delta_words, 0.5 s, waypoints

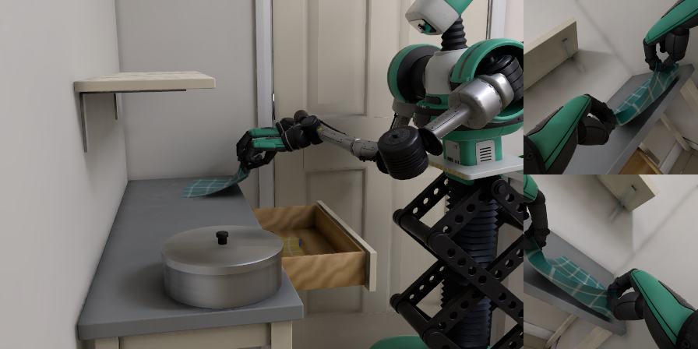R -55 313 1717, -48 88 -2, -88 -48 -5, 0, tips 19 57 117, 22 67 127, 4 62 126, -10 42 60, -22 41 54. L -34 314 1536, -46 88 11, 85 47 -25, 0, tips 22 -60 115, 22 -71 128, 4 -60 126, -10 -40 66, -21 -39 60. Base. Camera 1211, 0 21 98, 100 2 0

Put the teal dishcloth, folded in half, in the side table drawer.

R right 1 up 8 near 8 ccw 1 tipright 1t502508494i499493499m500497499r500500499l500500500 L right 2 up 8 near 8 tipright 1t501495496i499508499m500500500r500500500l500500500 B500500500
